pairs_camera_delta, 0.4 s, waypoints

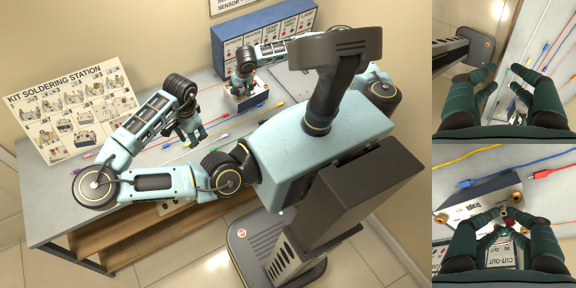R 101 -227 1181, -1 30 95, -98 20 -8, 7, tips 18 -13 130, 19 11 131, -19 7 130, -19 -5 130. L -79 -19 903, 6 54 84, -72 -56 41, 21, tips 18 18 131, 19 -19 131, -19 -19 131, -19 19 131. Base. Camera 963, -5 -54 -84

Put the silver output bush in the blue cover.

R: position x=+0 y=+0 z=+0 grip=+8 thumb thumb_x=+0 thumb_y=-4 thumb_z=+0 index index_x=+0 index_y=+4 index_z=+0 middle middle_x=+0 middle_y=+6 middle_z=+0 ring ring_x=+0 ring_y=-6 ring_z=+0 | L: position x=+0 y=+0 z=+0 rotation rx=+0.0 ry=+0.0 rz=+0.0 index index_x=+0 index_y=+0 index_z=+0 middle middle_x=+0 middle_y=+1 middle_z=+0 ring ring_x=+0 ring_y=+0 ring_z=+0 | base forward=+0 left=+0 turn_left=+0.0
